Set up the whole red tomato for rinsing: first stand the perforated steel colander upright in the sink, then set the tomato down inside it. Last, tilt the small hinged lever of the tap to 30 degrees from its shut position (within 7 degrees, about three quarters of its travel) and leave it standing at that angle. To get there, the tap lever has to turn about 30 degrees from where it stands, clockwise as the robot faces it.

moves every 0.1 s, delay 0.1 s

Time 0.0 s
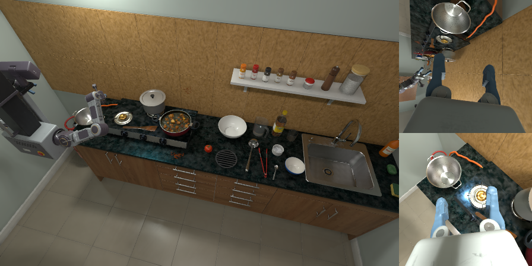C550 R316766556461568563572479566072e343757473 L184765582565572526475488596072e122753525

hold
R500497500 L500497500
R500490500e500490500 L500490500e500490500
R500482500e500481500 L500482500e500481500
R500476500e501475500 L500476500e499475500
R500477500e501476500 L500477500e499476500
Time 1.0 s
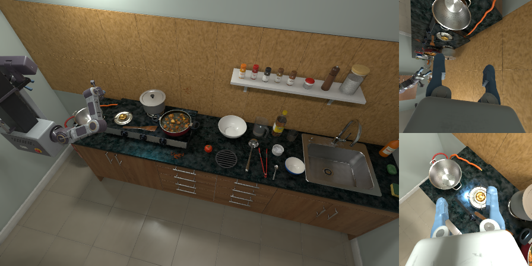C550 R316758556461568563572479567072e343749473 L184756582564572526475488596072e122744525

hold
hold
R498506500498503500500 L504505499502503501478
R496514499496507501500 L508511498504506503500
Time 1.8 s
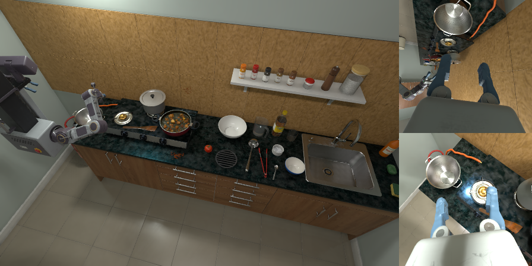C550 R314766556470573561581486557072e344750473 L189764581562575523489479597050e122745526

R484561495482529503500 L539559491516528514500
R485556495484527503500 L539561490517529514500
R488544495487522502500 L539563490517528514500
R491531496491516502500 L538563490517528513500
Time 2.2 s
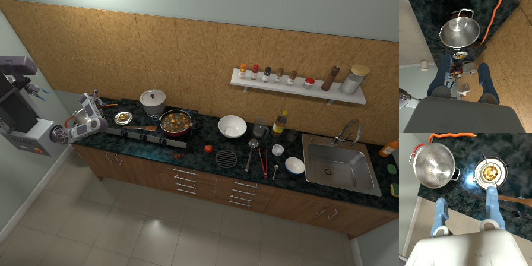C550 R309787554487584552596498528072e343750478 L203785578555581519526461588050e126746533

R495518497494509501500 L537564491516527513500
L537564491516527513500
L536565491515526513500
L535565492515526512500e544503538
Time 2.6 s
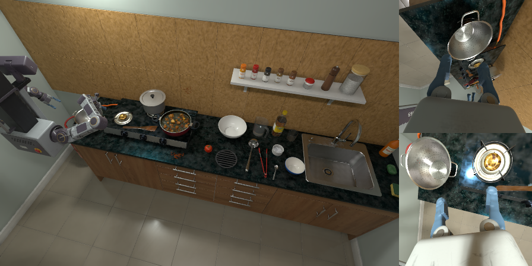C550 R307791554490587549598500520072e343749480 L213802576549585518553454572050e132744539

L532561492514524511500e545508536
L528555493513521510500
L522543494510516508500
L515531496507511506500
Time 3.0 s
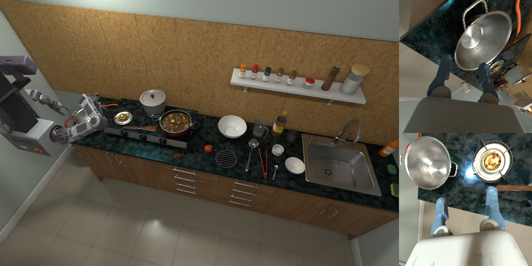C550 R307792554490587549598500520072e342748480 L223821574543588519574454548050e147745551

L509518498504507503500
hold
hold
hold
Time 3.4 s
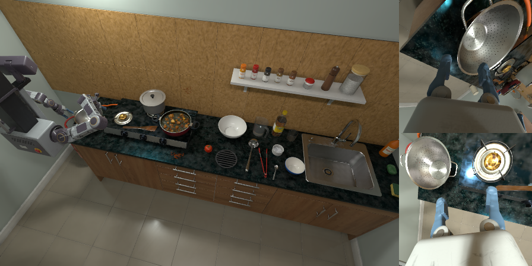C550 R307791554490587549598500520072e343748480 L226828573541589520580455540050e154747555

hold
L501505500
L502511500
L504521501
L507529502
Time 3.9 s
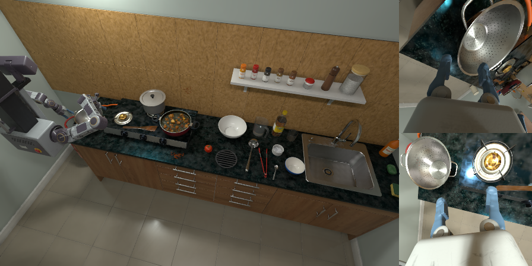C550 R307791554490587549598500520072e343748480 L226829573541589520580455540050e154748556

L509536503
L510538504
L510535504
L509530504
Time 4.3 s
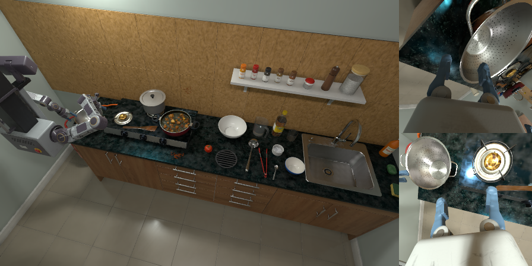C550 R307791554490587549598500520072e342748480 L229839574541589520580455540050e159754560

L507522503
L505515503
L503508502
hold
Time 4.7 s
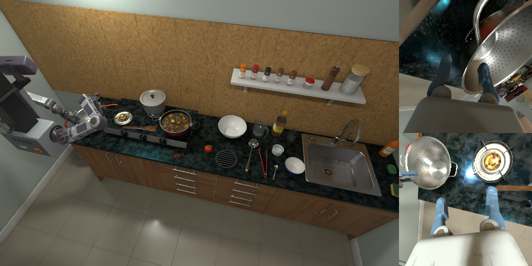C550 R307791554490587549598500520072e342748480 L232847575541589520580455540050e163759562

hold
L500500500500499500460
L500500500500499500460
L500500500500500500460
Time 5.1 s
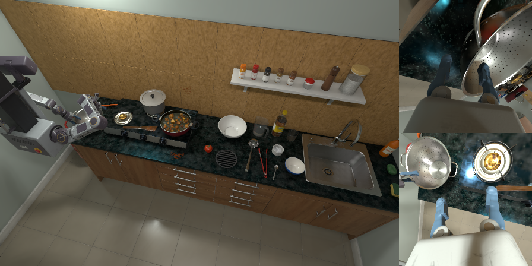C550 R307791554490587549598500520072e343748480 L232848575541589520580455540049e164760562

L500500500500500500460
L500500500500500500465
hold
hold
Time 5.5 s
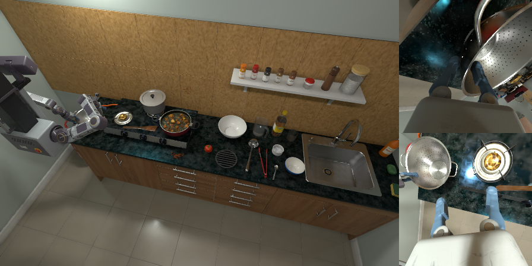C550 R307791554490587549598500520072e343748480 L232848575541589520579455540012e164760562

hold
hold
hold
hold
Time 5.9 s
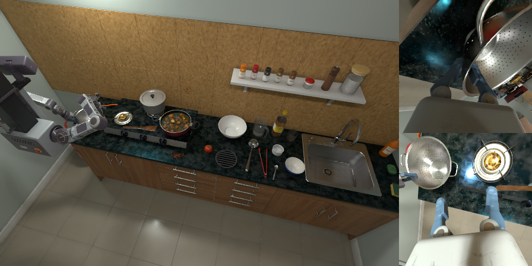C550 R307791554490587549598500520072e343748480 L232848575541589520580455540004e164760562

hold
L500496501
L500491501
L499480500
L497469500
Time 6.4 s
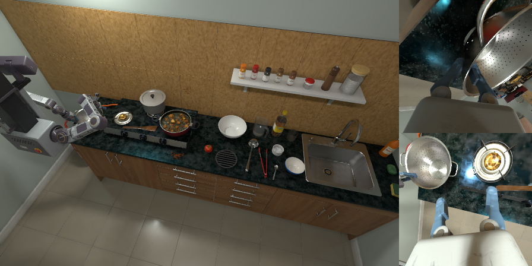C550 R307791554490587549598500520072e343748480 L232846575540589520580455540004e164758562

L494455500e482473488
L490444500e476469483
L486436499502501499500e470467478
L482433498502502499500e466467474
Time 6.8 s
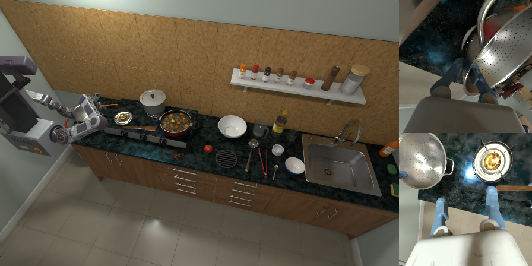C550 R307791554490587549598500520072e343749480 L229833575540590520580456541004e160752559

L476434497502504498500e460472469
L469437497501507498500
L461442496501512497500
L454447494501516497500
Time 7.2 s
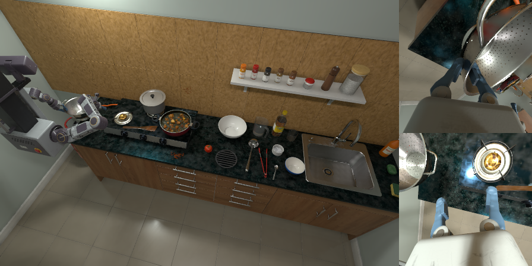C550 R307791553490587549598500520072e343748480 L221813574541589518582455536004e148742550

L449451493501518497500
L447452493501519497500
L446453493501520496500
R500500501 L446454493501520496500e468515470
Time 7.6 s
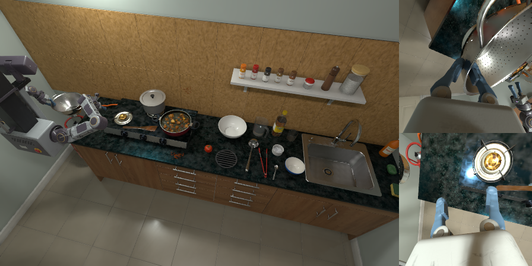C550 R307791553490587549598500520072e343749480 L205797572545589510587454519004e132742537

L448456493500519496500e477512476
L453460494500517497500
L464468495500513497500
L475477496500510497500
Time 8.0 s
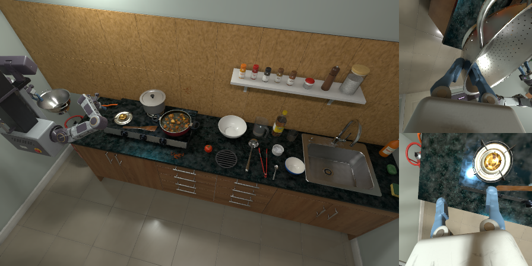C550 R307791554490587549598500520072e343749480 L187782570549587500587451499004e123744527

L486487498
L493493499
hold
hold
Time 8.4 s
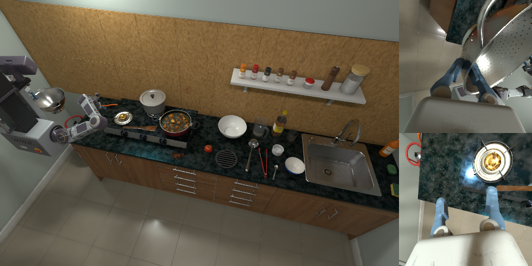C550 R307791554490587549598500520072e342748480 L184779569549587497587451495004e123743526

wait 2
B500497500
L500499500500500498500 B500492500
B500486500
B500480500
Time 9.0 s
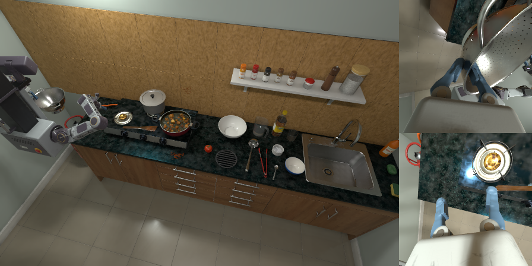C550 R309791553490587549598500520072e345748479 L185779569550587497587450495004e126744526

B500474500
B500469500
L501499500500500498500 B500464500
B500458500
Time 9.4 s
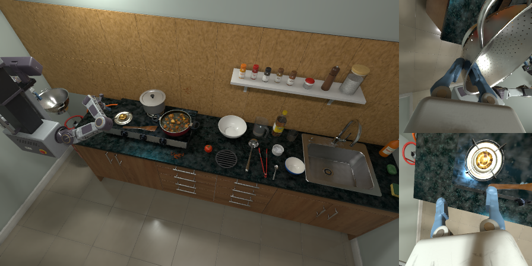C550 R318791551490587549598500520072e353748477 L194779566550587497587450495004e134744524

B500453500
B500448500
B500444500
B500440500
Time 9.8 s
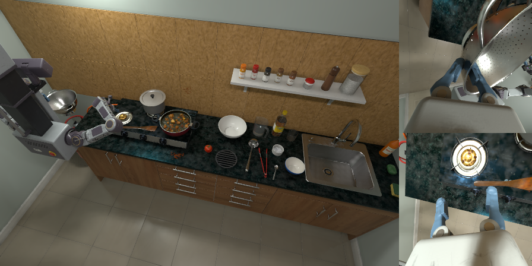C550 R339791546490587549598500520072e377748472 L215779561550586497586450495004e157744518

B500437500
B500434500
B499430500
B499427500
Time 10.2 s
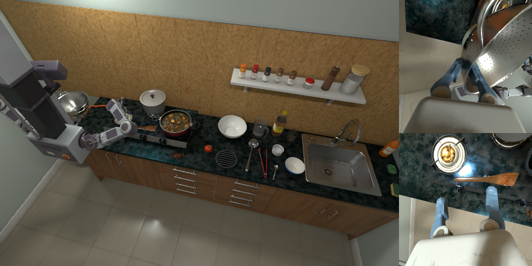C550 R365791540490587549598500520072e403748465 L241779555550586497586450495004e184744512

B500425500
B500424500
B500423500
B500422500
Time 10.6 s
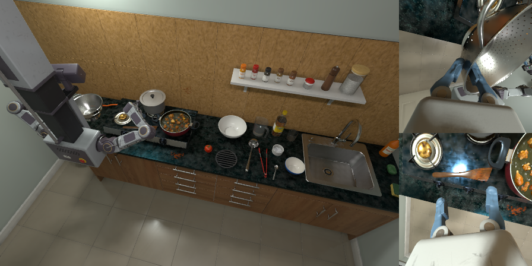C550 R391791534490587549598500520072e426748460 L267779549550586497586450495004e206744506

B500421500
B500421501
B500422501
B500423500
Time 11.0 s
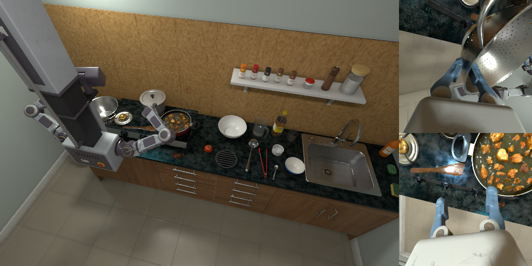C550 R422791526490587549598500520072e457748453 L299779541550586497586450495004e238744499

B500424500
B500426500
B500429500
R499500500 B499431500
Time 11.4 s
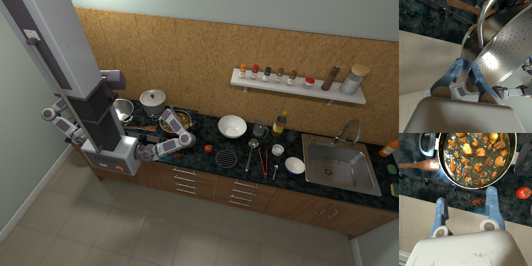C550 R456791518490587549598500520072e495748444 L333779533550586497586450495004e275744490

B499434500
B500438500
B500442500
L499499501 B500446500
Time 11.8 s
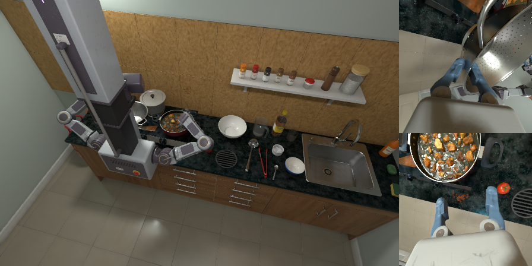C550 R482791512490587549598500520072e520748438 L359779527550586497586450495004e300744484

B500450500
B500455500
B500460500
B500465500
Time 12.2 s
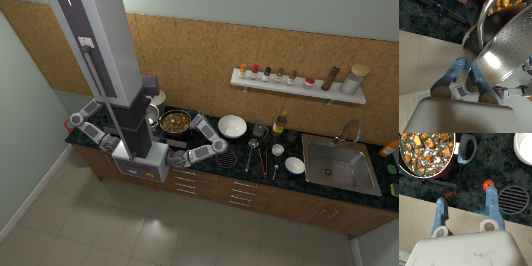C550 R501791507490587549598500520072e538748433 L378779522550586497586450495004e319744479

B500471500
B500477500
B500483500
B500488500
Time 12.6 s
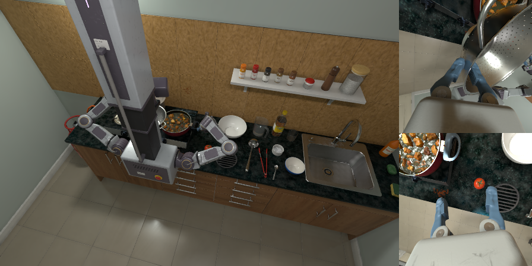C550 R512791505490587549598500520072e547748431 L388779520550586497586450495004e327744477

hold
hold
hold
R501507500500500500491
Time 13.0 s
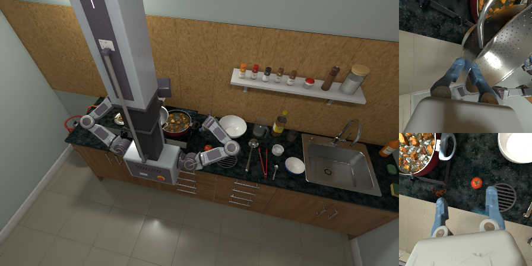C550 R515791504490587549598500520072e550748431 L391779519550586497586450495004e330744476

R505516499
R508532498
R512547498
R515561497
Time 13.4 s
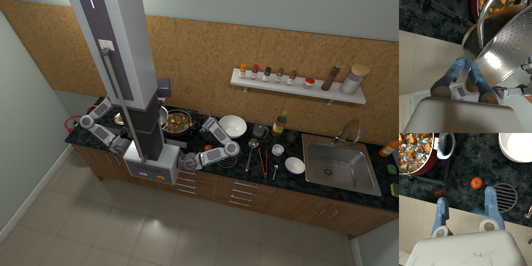C550 R516797504490587549598500521063e551753430 L391779519550586497586450495004e330744476

R518569496
R518573496
R518574497
R515573500
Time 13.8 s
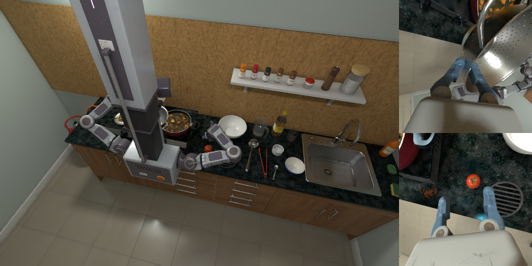C550 R520816503490587548598500521063e554761428 L391779519550586497586450495004e330744476

R512570504
R507564509
R503556513
R500543512
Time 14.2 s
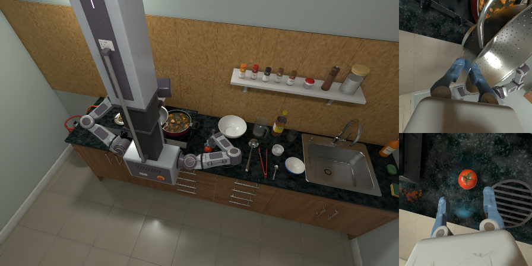C550 R524841505490587548598500521063e554767433 L391779519550586497586450495004e330744476

R499530510
R499517506
hold
hold
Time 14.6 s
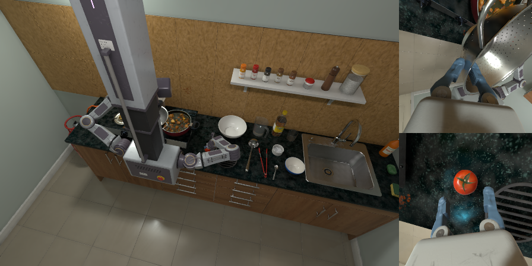C550 R524850508490587548598500520063e554769438 L391779519550586497586450495004e330744476

hold
hold
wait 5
R499504504
R497509507
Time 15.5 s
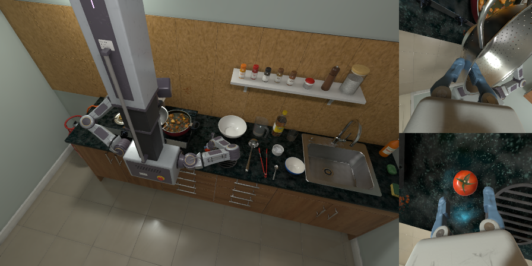C550 R524851508490587549598500520063e554769438 L391779519550586497586450495004e330744476

R495517513
R494523517500501500500
R493528519
R493531519
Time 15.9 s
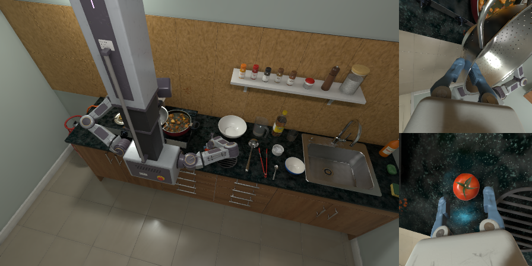C550 R523855511490587549598500520063e552770444 L391779519550586497586450495004e330744476

R495529515
R497525511
R498520507
R498516504
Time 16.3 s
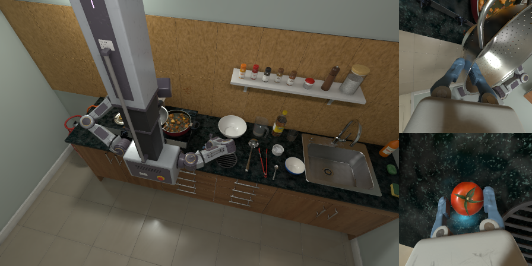C550 R521865517490587549598500520064e548774454 L391779519550586497586450495004e330744476

R499513502
R500511501
R500509500
R500508500
